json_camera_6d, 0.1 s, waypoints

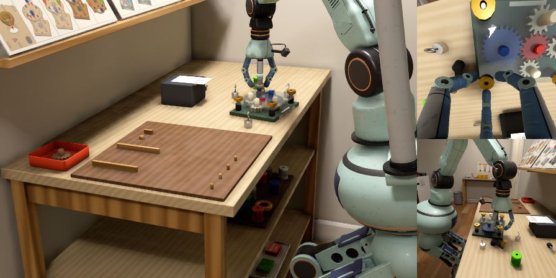R 164 -177 1836, 1 93 36, -89 17 -43, 36, tips 0 -26 146, 23 13 147, -23 13 147. Base. Camera 554, -1 -93 -36
{"arm": {"position": [0.164, -0.177, 1.836], "rotation": [0.461, 0.312, -0.831, -0.887, 0.174, -0.427], "gripper": 0.036, "thumb": [0.000, -0.026, 0.146], "index": [0.023, 0.013, 0.147], "middle": [-0.023, 0.013, 0.147]}, "base": [0.000, 0.000, 0.000]}

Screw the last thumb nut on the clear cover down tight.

{"arm": {"position": [0.164, -0.177, 1.835], "rotation": [0.928, 0.122, -0.351, -0.371, 0.335, -0.866], "gripper": 0.036, "thumb": [0.000, -0.026, 0.146], "index": [0.022, 0.013, 0.147], "middle": [-0.022, 0.012, 0.146]}, "base": [0.000, 0.000, 0.000]}
